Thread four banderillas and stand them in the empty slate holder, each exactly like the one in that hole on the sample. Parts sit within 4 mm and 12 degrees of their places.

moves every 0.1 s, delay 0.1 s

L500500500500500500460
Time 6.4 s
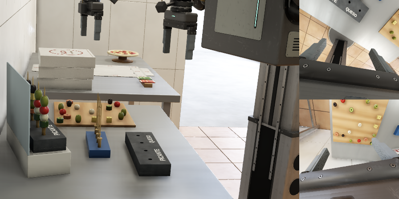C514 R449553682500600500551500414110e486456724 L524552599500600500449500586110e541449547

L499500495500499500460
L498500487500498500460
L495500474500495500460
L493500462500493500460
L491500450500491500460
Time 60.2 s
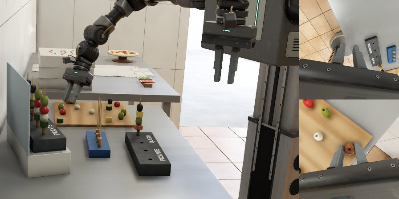C514 R430620697475586456413500549028e487514746 L546552510500600500409500542020e596460482

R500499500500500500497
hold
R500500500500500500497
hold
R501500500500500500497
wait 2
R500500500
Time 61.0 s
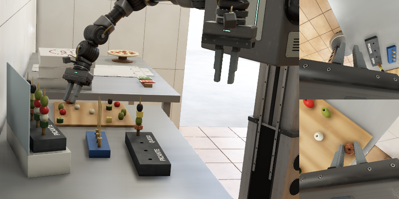C514 R430620697475586456413500549025e488514746 L546552510500600500409500542020e596460482

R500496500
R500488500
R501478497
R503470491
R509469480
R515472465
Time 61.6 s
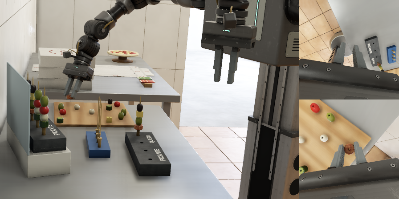C514 R430613696475586456413500549025e491511748 L545552510500600500409500542020e596460482

R522477452
R526479440
R529478435
R530477433e476497479
R530477433e470494472
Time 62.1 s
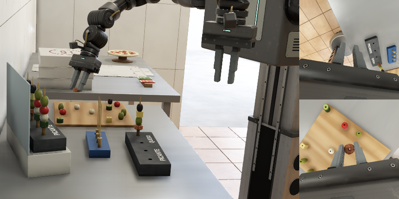C514 R440601673475586457413500550025e489510747 L546552510500600500409500542020e596460482

R530477433e465493463
R530477433e462495457
R531477433500500499500e460493445
R531477432500500499497e456488435
R530477433
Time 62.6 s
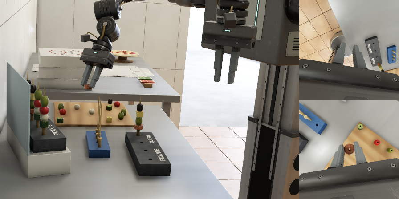C514 R455590641475586456413500549025e473507729 L546552510500600500409500542020e596459482

R530478433
R529481434
R528485438e480479410
R525491447e490480422
R520495458e496488436
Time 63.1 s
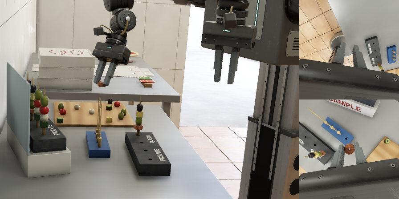C514 R469580609475587457413500549025e457499690 L546552510500600500409500542020e595459482

R514498470e500493455
R508499482e501496472
R503500492e501498487
Re500500497
hold
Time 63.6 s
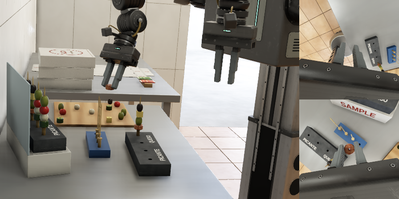C514 R475579596475587457413500550025e456494670 L546552510500600500409500542020e596460482

R500500501
R500500500
R496500495
R490500490
R484501485
